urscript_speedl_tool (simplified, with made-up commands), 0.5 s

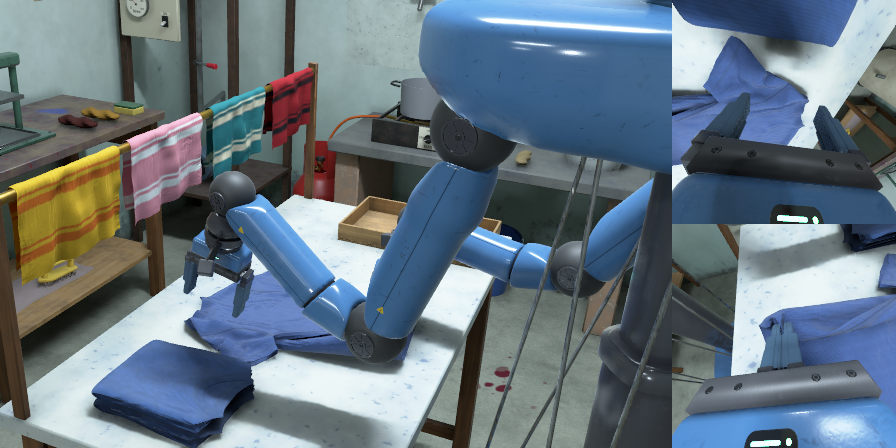R 122 694 1166, -27 62 -74, -93 3 36, 3. L -187 652 1175, -18 96 20, -91 -24 35, 90. Base. Camera 759, 2 39 92, 100 -5 0

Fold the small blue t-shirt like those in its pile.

right: speedl(in_tool([0.000, 0.000, 0.000, 0.00, 0.00, 0.00]), a=5)
right: rq_move(254)
left: speedl(in_tool([0.123, -0.031, -0.033, -0.09, -0.02, 0.00]), a=5)
left: rq_move(133)
set_base([0.000, 0.000, 0.000])
